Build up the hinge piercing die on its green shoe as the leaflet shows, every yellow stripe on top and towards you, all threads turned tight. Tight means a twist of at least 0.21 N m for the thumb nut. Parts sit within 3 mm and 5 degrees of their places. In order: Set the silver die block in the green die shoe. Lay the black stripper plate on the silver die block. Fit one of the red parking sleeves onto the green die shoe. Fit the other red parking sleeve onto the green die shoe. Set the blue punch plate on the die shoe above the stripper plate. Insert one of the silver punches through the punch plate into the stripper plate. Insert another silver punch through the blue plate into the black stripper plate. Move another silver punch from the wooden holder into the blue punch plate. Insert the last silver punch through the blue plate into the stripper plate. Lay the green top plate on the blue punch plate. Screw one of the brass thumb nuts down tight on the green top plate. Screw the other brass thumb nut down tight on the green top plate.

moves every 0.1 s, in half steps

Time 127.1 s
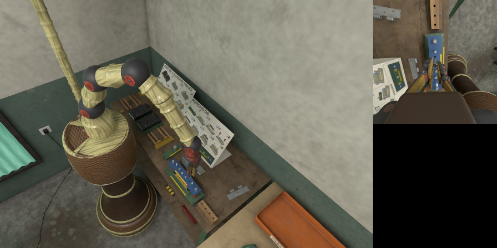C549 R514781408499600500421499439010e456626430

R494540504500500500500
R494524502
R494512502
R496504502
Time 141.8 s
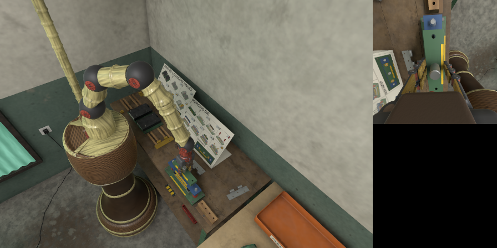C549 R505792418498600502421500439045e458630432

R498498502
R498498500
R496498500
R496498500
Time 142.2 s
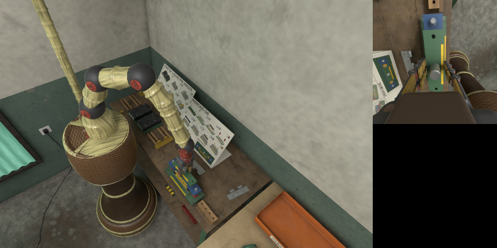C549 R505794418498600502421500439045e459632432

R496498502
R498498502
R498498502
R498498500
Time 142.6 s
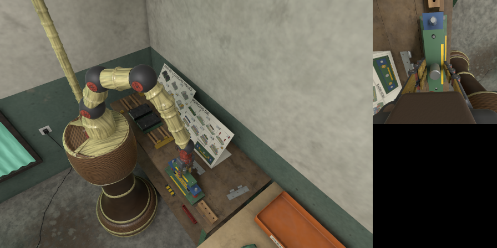C549 R505796418498600502421500439045e460633432

R496498500
R496498500
R496496500
R498496500
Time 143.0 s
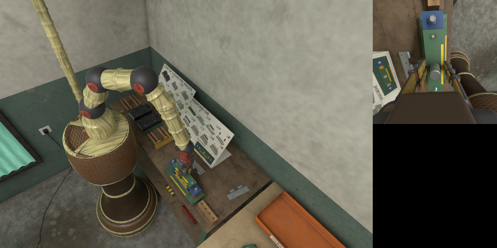C549 R505799418498600502421500439045e461635431

R498498500
R498498502
R498498502
R498496502
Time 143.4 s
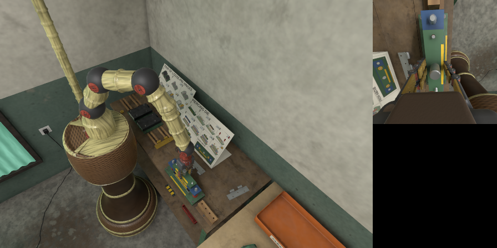C549 R505800418498600502421499439045e462636431

R496498500
hold
hold
R498488500
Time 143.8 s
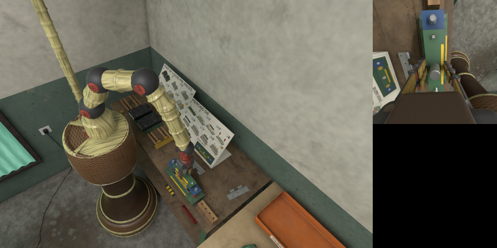C549 R505800418498600502421499439045e463637431

hold
hold
hold
R496486502
hold
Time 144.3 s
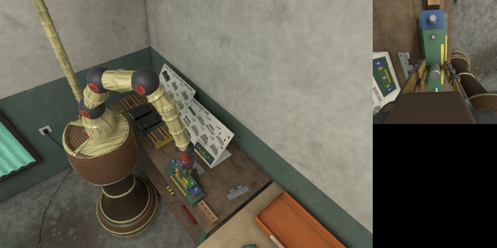C549 R505800418498600502421499439045e462636431

hold
hold
R498486500
R498496500500500500510
R498496500500500500508
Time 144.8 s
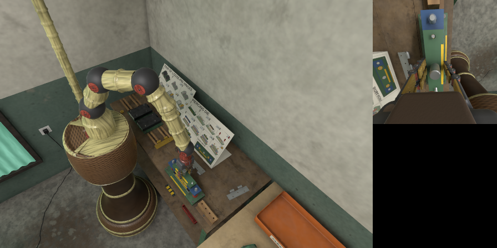C549 R505800418498600502421499439045e462636431

hold
hold
hold
hold
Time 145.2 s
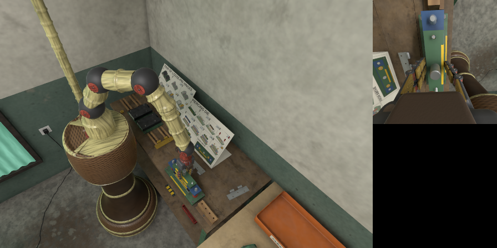C549 R505800418498600502421499439054e463637431

hold
hold
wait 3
R498490500
R496480502500500498490
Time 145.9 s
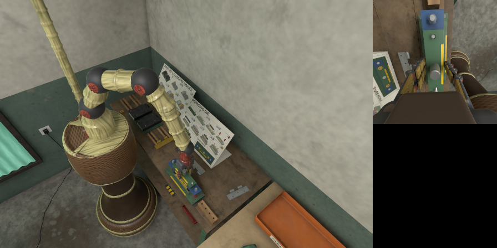C549 R505800418498600502421499439054e462636431

R490462510500498498500
R479452525500496500500
R457458551500488500500
R436476576500482500500
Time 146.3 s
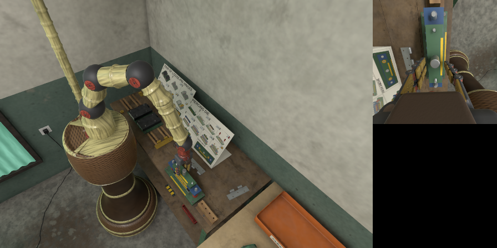C549 R502793422498600502423500436054e457629435

R419494598500478500500
R413498607500478500500
R407504611502476502500
R407504611502474502500
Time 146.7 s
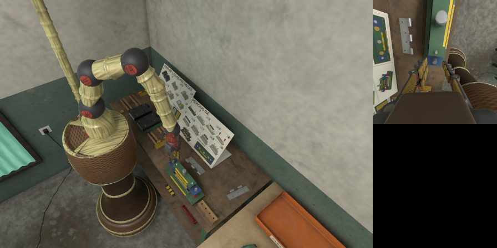C549 R488792440499600501432500427043e452624447

R407506613502474500500
R409506613502474500500
R407508613502474500500
R409508613502474500500
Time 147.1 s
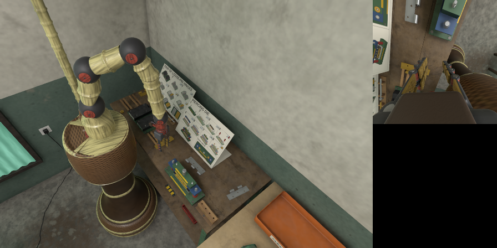C549 R468794465499600500449500414044e447622463

R407508613502474500500
R409508611502474502500
R409506611502474502500
R409506611502474500500
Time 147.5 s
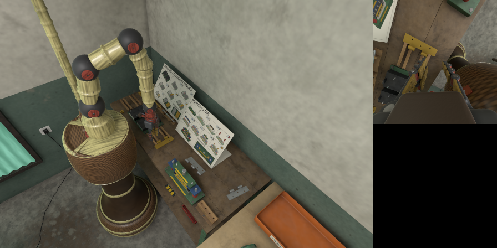C549 R450796487499600499465499406044e441623483

R407506611502474500500
R405506609504474502500
R409504611504476502500
R407504609504476502500
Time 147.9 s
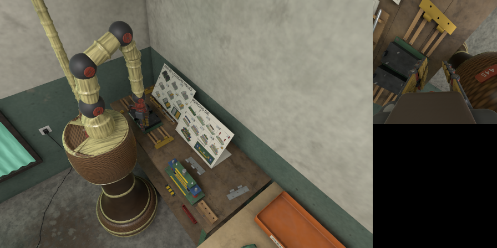C549 R434799507500600499480499402044e425625503

R405506609504474502500
R405508611504474502500
R403508609504474504500
R403508607502476504500
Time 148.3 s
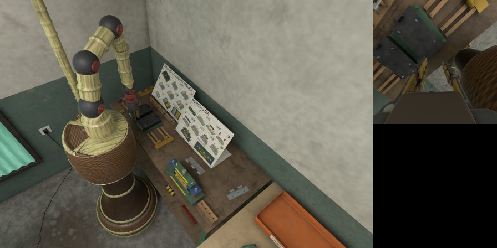C549 R413802530501600499499499400044e409628522

R407508603504476502500
R411510597502476502500
R424510582502480502500
R442510564502486502500
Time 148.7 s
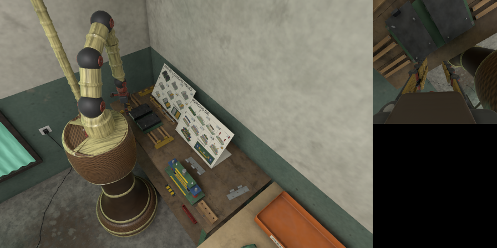C549 R396804549501600499515499401044e394631539

R455508551502490502500
R459506549502490502500
R457508545502490502500
R459516541502490502500
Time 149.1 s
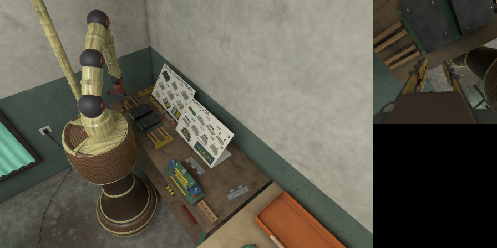C549 R387807558500600500522500403044e387633546

R461518539502490502500
R463520537500492500500
R467524535500492500500
R471538527
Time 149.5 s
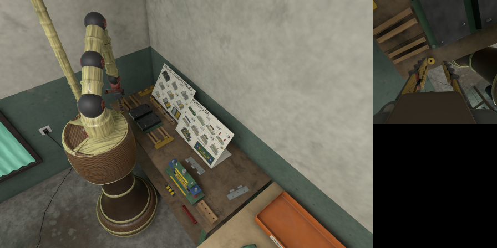C549 R380812566499600500528500404044e381639551

R481542521500496498500
R488534506
R496520500
R500512496502500500500
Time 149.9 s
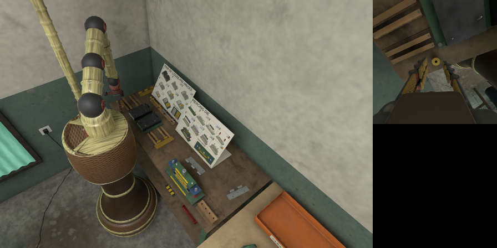C549 R378819569500600499530499405044e378646555

R500506498
R500502498
hold
hold
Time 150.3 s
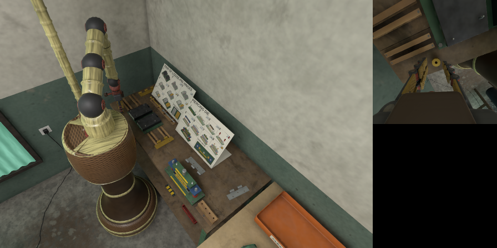C549 R378820569500600500530500405044e378647556

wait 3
R500498492
R502498490
hold
hold
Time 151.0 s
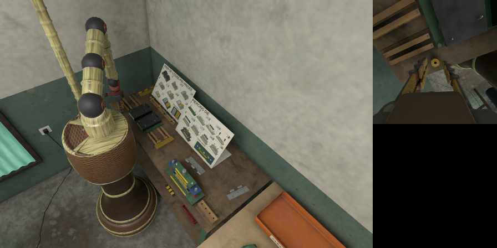C549 R378820569500600500530500405044e379647556

hold
R500502494
R502510492
R502518490
R502522492
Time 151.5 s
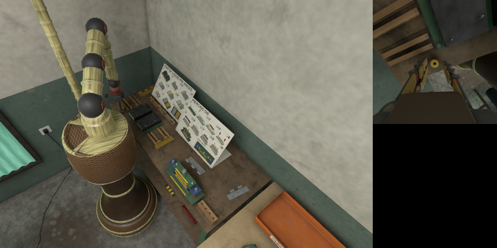C549 R378822568500600500530500405044e379649557

R500520492
R500512494
hold
R500498496500500502500
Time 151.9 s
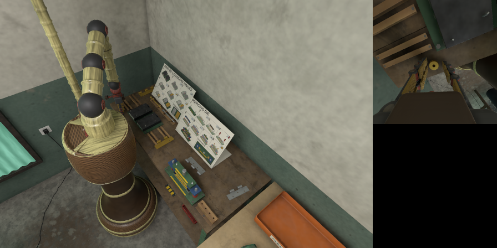C549 R378826568500600500530500405044e379652558

Re502506484
R500498496500500502460
R500498496500500502460
R500498496500500502460e503506482
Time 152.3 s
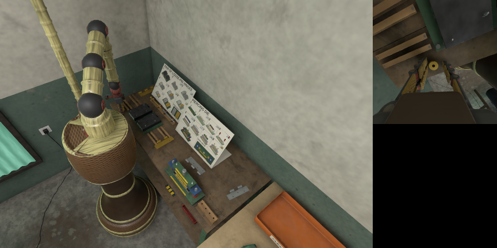C549 R378826567500600500530500405044e379652558

R498496498
R498496498500500502462e502506484
Re502506484
Re502506484
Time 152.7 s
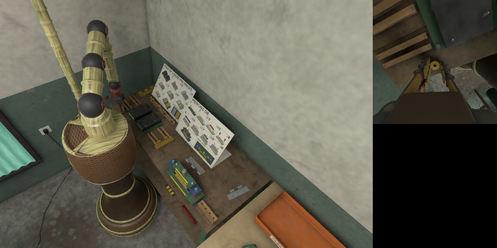C549 R378826567500600500530500405026e379652558

Re502506484
Re502506484
Re502506484
Re502506484
Re502506484
Re502506484
Re502506484
Re502506484
Re502506484
R500496498
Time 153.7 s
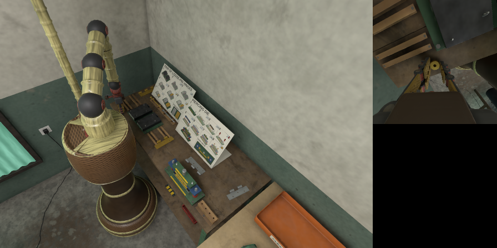C549 R378826567500600500530500405026e379652558

Re502506484
Re502506484
Re502508484
Re502508484
Re502508484
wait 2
R500484498
R500470498500500500500
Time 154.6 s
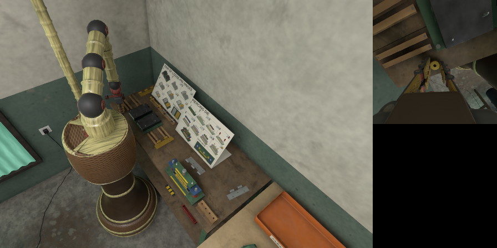C549 R378825567500600500530500405026e379651558

R502464496500498500500
R502470494
R502474494500498500500
R502474494500498500500
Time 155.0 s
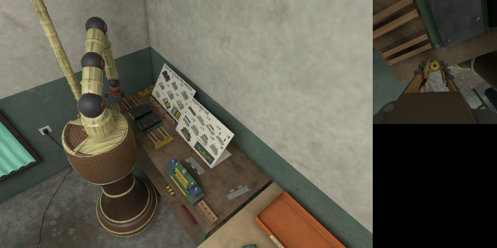C549 R379820567500600500531500405026e379646555

R502474492500496500500
R502474492
R504472494
R504474494500498500500
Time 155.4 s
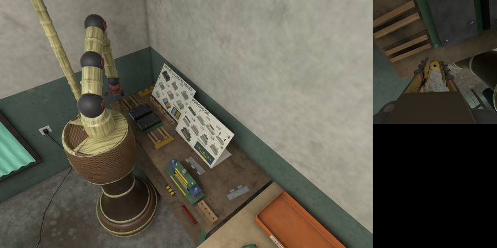C549 R380815566500600500533500406026e380641553

R510468486500492500500
R533446461500476500500
R550432441500466500500
R548446445500470500500
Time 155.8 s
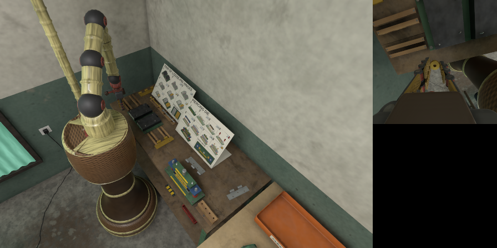C549 R385806560500600500546500411026e385632546

R535470463498480500500
R525486477498486500500
R523488479498488500500
R523488475500488500500
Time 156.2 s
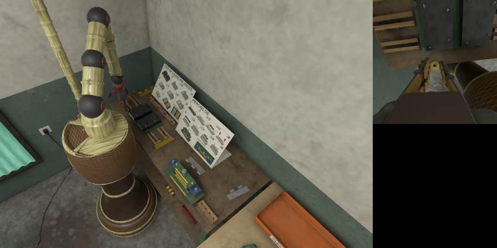C549 R391802554500600500556500417026e391628543

R525486473500488500500
R527486473500488500500
R537484465500484500500
R564478444500472498500
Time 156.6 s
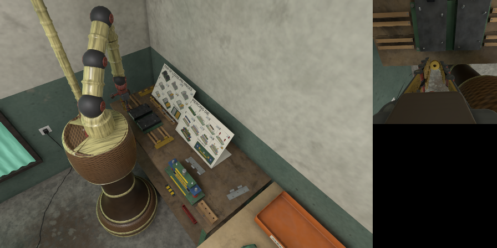C549 R396800550499600500562500422026e397626540

R594474421500462498500
R611472407500458498500
R613474403500456496500
R611474405500458496500
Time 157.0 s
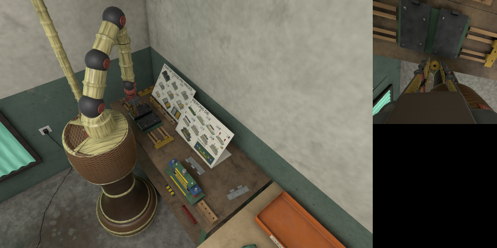C549 R414796534498600501580502440026e417621528

R607478403498460496500
R603480399498460496500
R601482397498462496500
R599480391498462498500
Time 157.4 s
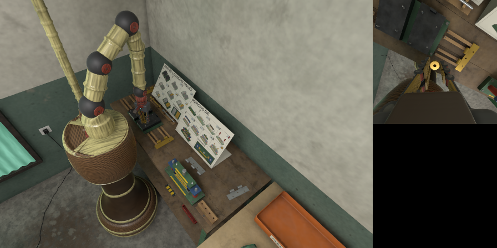C549 R435792514499600501593501464026e436618509

R597482389498464498500
R593482387498462498500
R593482385498464498500
R593478385498468498500
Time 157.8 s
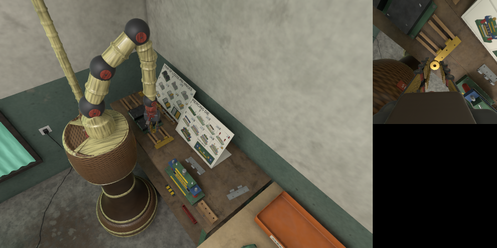C549 R453790492499600501599501488026e450616486

R595476383498470498500
R597474383498470498500
R597474383498470500500
R597472383498470500500
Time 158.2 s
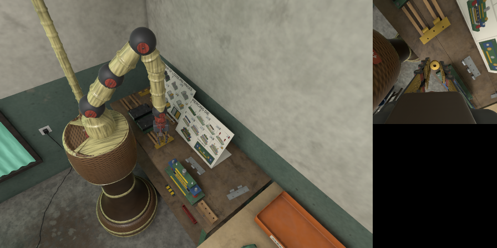C549 R471788467499600500599501511026e458614465

R599472381500468500500
R593480375500468498500
R585486380498470498500
R585486382498470498500
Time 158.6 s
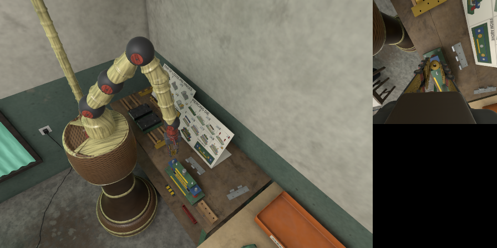C549 R490784443499600501595500532026e458615446

R585488382496470500500
R585490382496472500500
R583494386498472498500
R577496396498474498500
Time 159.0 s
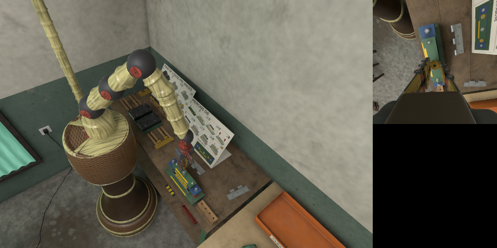C549 R506783419499600501586501550026e461620433

R565504408498478498500
R550514431498484498500
R533524453498488498500
R517526477
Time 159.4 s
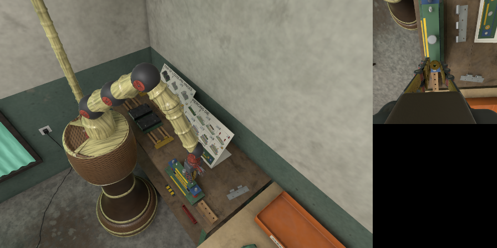C549 R517786404499600501579500561026e465627424

R504522494
R498514502
R498506502
hold
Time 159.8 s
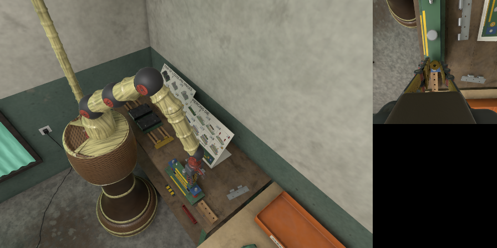C549 R518790403500600500579500561026e467630423

hold
hold
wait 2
R496496504
R494496506
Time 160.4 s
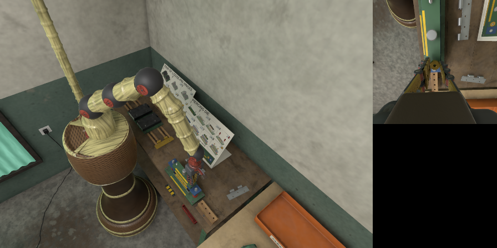C549 R518790403500600500579500561026e468630423

Re498514506
hold
R498496500
hold
hold
